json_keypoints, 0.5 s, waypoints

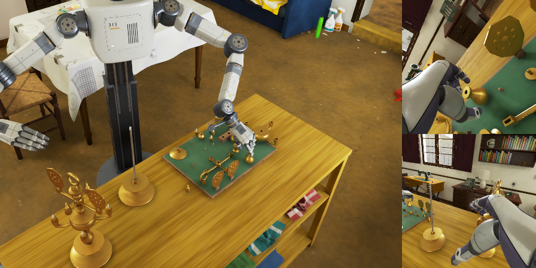R 550 -426 1178, 2 69 -72, 79 44 44, 96, tips 15 -12 123, 21 106 124, 4 106 125, -13 107 122, -28 104 102. L 607 401 900, 7 28 -96, -94 -29 -15, 36, tips 15 -12 125, 15 -82 126, 6 -44 74, -10 -41 66, -21 -39 59. Base. Camera 1721 -324 2156, -68 31 -66, 38 93 4
{"right": {"points": [548.1, -508.3, 1265.2, 504.6, -450.9, 1153.0, 595.9, -400.1, 1203.6], "thumb": [15.0, -12.0, 123.1], "index": [21.1, 105.7, 124.2], "middle": [4.0, 106.3, 125.3], "ring": [-12.5, 106.7, 121.6], "little": [-28.1, 104.4, 102.2]}, "left": {"points": [599.2, 368.0, 1014.6, 580.7, 393.4, 895.4, 633.5, 409.6, 903.8], "thumb": [14.9, -11.7, 124.5], "index": [14.9, -81.8, 125.7], "middle": [6.0, -43.6, 73.9], "ring": [-10.0, -40.6, 65.8], "little": [-21.0, -38.9, 59.4]}, "base": [0.0, 0.0, 0.000]}

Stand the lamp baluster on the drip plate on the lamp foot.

{"right": {"points": [548.1, -508.1, 1265.3, 504.7, -450.8, 1153.1, 595.8, -400.0, 1203.7]}, "left": {"points": [583.5, 455.1, 1011.7, 582.4, 415.8, 894.9, 628.8, 446.8, 897.4], "thumb": [15.2, -11.5, 124.6], "index": [14.8, -81.7, 125.7], "middle": [6.0, -43.8, 73.4], "ring": [-10.1, -40.2, 65.2], "little": [-20.7, -38.9, 59.6]}, "base": [-0.1, 0.0, 0.000]}
